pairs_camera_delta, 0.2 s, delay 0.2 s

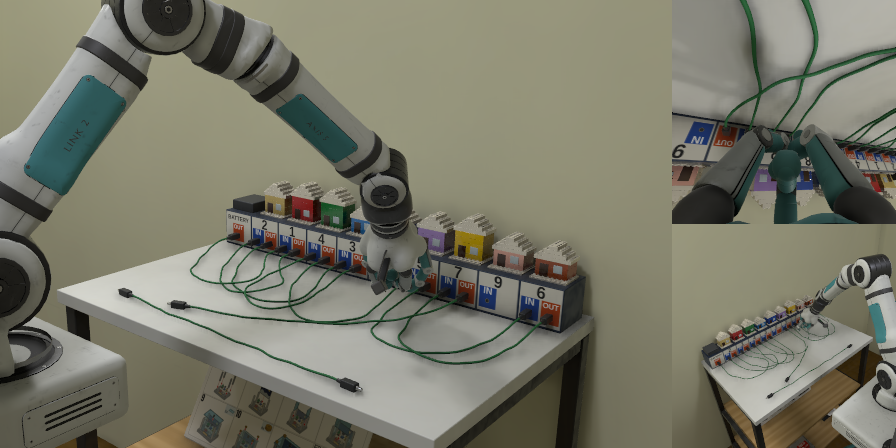R 105 105 1325, 14 68 72, -37 -63 68, 23, tips 0 14 126, -14 8 107, 12 16 145, 16 -19 81, -18 -7 146. Base. Camera 504, 2 -96 -27

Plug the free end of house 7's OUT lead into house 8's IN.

position x=-127 y=-2 z=+2 rotation rx=+0.5 ry=-30.0 rz=-7.6 grip=+6 thumb thumb_x=+0 thumb_y=+14 thumb_z=-25 index index_x=-6 index_y=-1 index_z=-13 middle middle_x=-1 middle_y=-1 middle_z=+1 ring ring_x=-3 ring_y=+2 ring_z=+12 little little_x=+1 little_y=+1 little_z=+0 | base forward=+0 left=+0 turn_left=+0.0
